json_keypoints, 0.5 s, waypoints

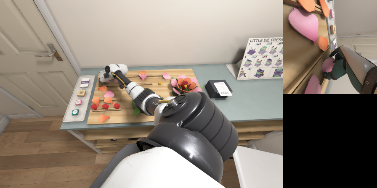R 634 -409 33, 55 -33 -77, 53 85 2, 41, tips 15 8 125, 15 85 126, 7 44 74, -10 40 66, -21 39 59. Base. Head -53 53. Camera 37 -64 691, 36 -48 -80, -80 -60 0
{"arm": {"points": [567.6, -369.4, 124.6, 617.3, -435.1, 32.2, 650.0, -383.2, 33.2], "thumb": [14.7, 8.0, 124.5], "index": [15.2, 85.0, 125.5], "middle": [6.5, 43.9, 74.4], "ring": [-9.7, 40.1, 65.9], "little": [-21.0, 39.4, 59.3]}, "base": [0.0, 0.0, 0.000], "head": [-0.926, 0.919]}

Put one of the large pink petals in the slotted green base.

{"arm": {"points": [567.7, -369.4, 124.5, 620.5, -430.2, 32.1, 647.1, -387.9, 32.9], "thumb": [15.2, 15.0, 124.5], "index": [15.2, 74.9, 125.6], "middle": [6.2, 43.9, 73.8], "ring": [-9.8, 40.0, 65.9], "little": [-20.7, 39.4, 59.3]}, "base": [0.1, -0.1, 0.000]}
